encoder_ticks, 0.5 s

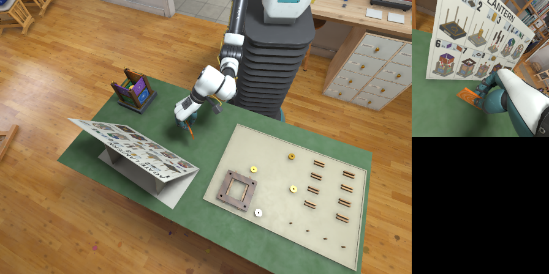R joints 38 5 80 -26 -94 50, 576 -358 135, 0 0 -100, 50 -86 0, 0, tips 15 40 125, 24 55 126, 7 55 125, -10 43 56, -22 42 51. Torso joints 352. Base. Camera 983 -212 823, -46 -9 -88, -12 99 -4
2485,2109,2955,1747,978,2619,0,15,40,125,24,55,126,7,55,125,-10,43,56,-22,42,51,352,0,0,2048

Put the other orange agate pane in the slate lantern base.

2490,2206,2986,1798,906,2655,0,16,55,119,22,50,123,6,48,122,-10,43,56,-21,42,51,352,0,0,2048
